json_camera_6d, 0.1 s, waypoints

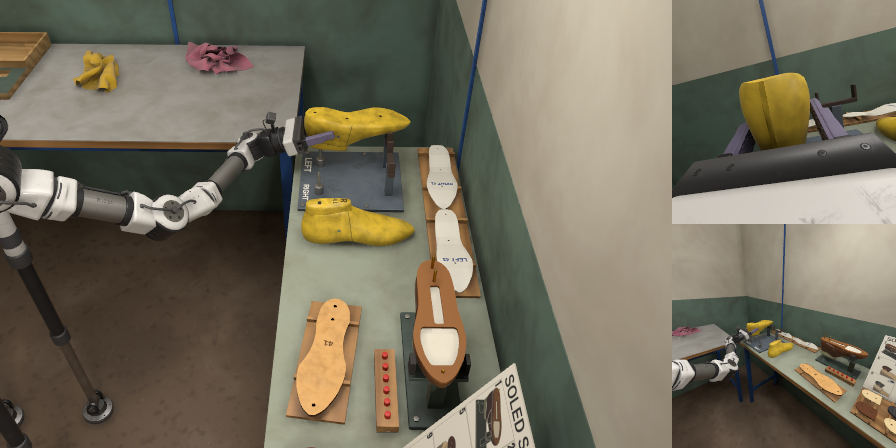R -15 -253 1635, 95 -21 -22, -2 67 -74, 69. Base. Camera 1041, 0 -74 -67
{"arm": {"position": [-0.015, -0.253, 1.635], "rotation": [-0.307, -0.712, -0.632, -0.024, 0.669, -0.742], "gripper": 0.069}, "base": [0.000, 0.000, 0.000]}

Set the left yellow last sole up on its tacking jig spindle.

{"arm": {"position": [-0.022, -0.247, 1.642], "rotation": [-0.290, -0.717, -0.634, -0.030, 0.669, -0.742], "gripper": 0.059}, "base": [0.000, -0.001, 0.000]}
